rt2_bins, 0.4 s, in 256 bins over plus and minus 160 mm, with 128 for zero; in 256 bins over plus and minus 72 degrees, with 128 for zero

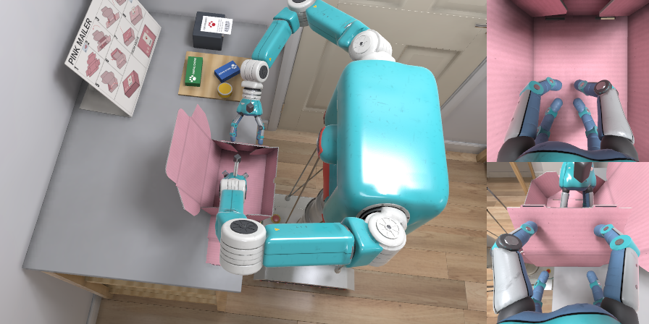R 361 -95 945, 1 79 -62, 70 -44 -56, 106, tips 0 -63 122, 57 0 123, 0 56 124, -56 0 123. L 385 41 871, 1 -46 -89, -72 -62 31, 30, tips 0 22 123, 21 0 123, 0 -21 122, -21 0 122. Base. Camera 366 531 2115, 0 -42 -91, -99 -10 5

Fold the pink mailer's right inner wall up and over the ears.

0 129 140 118 107 128 128 51 128 131 128 128 128 128 128 128 128 128 128 128 128 128 128 128 128 128 173 128 128 128 128 128 128 128 127 129 128 128 128 128 128 128
